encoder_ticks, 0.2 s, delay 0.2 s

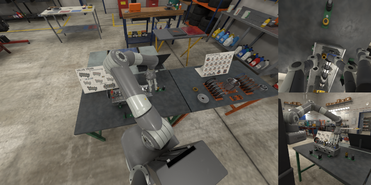R joints -15 60 -62 102 43 70 95, 547 -262 205, 0 0 -100, -100 9 0, 18, tips 0 -22 176, 30 105 172, 0 19 178, -30 103 172. Torso joints 902. Base. Head -26 55. Camera 6 125 960, 52 -26 -82, -44 -90 0
1876,2729,1348,3209,2533,2843,3124,18,0,-22,176,30,105,172,0,19,178,-30,103,172,902,0,0,2048,1749,2672

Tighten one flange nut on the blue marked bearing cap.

1950,2635,1476,3208,2433,2737,2632,19,0,-22,176,30,123,158,0,20,178,-30,124,158,900,0,0,2048,1750,2673
